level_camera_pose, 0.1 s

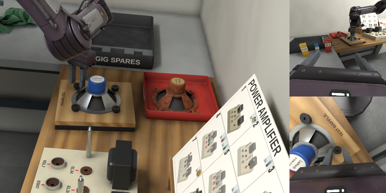R -145 778 1293, 0 100 0, -84 0 54, 30. L -502 678 1590, 93 15 -34, -35 8 -93, 110. Base. Camera 840, 5 53 84, 100 -10 0
R464695573500600500416500554030 L374670647593515466465508407110 B500500500

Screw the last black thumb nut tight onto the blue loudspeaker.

R464694573500600500400500508030 L374670647593515466465509407110
